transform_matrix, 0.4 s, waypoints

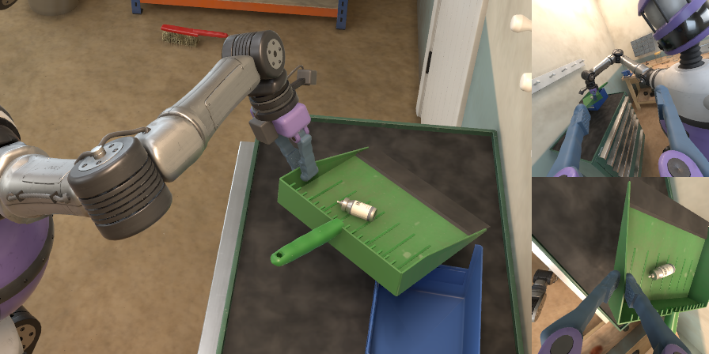R 433 -479 189, 23 -32 -92, -1 -94 33, 3. L 363 112 409, -40 -92 -7, -91 40 -13, 100. Camera -243 -1206 1106, 46 56 -69, 78 -62 2
right matrix: 0.974 -0.010 0.226 0.433 0.065 -0.944 -0.323 -0.479 0.217 0.329 -0.919 0.189; gripper: 0.003
left matrix: -0.148 -0.906 -0.396 0.363 -0.010 0.401 -0.916 0.112 0.989 -0.131 -0.069 0.409; gripper: 0.100

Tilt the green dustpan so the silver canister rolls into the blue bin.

right matrix: 0.956 -0.280 0.084 0.373 -0.230 -0.898 -0.375 -0.539 0.181 0.340 -0.923 0.195; gripper: 0.000
left matrix: -0.149 -0.907 -0.395 0.362 -0.011 0.401 -0.916 0.112 0.989 -0.132 -0.069 0.409
